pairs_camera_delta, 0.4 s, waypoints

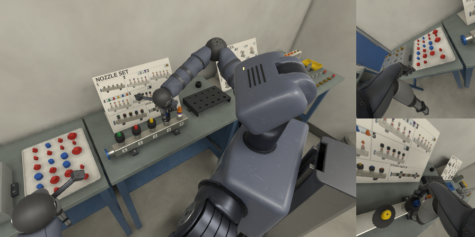R -60 -14 925, -1 71 70, 19 -69 70, 34, tips 14 21 124, 24 71 125, 6 70 126, -10 43 56, -22 42 51. L -366 276 561, -1 71 70, 83 40 -40, 96, tips 15 12 123, 21 -106 124, 4 -106 125, -13 -107 122, -28 -104 102. Base. Camera 761, 1 -71 -70

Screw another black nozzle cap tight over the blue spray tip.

R: position x=+0 y=+0 z=+0 rotation rx=+0.1 ry=-8.7 rz=-8.5 grip=+12 thumb thumb_x=+0 thumb_y=-8 thumb_z=+0 index index_x=+0 index_y=+8 index_z=+0 middle middle_x=+0 middle_y=+8 middle_z=+0 ring ring_x=+0 ring_y=-1 ring_z=+1 little little_x=+1 little_y=-1 little_z=+0 | L: position x=+0 y=+0 z=+0 | base forward=+0 left=+0 turn_left=+0.0
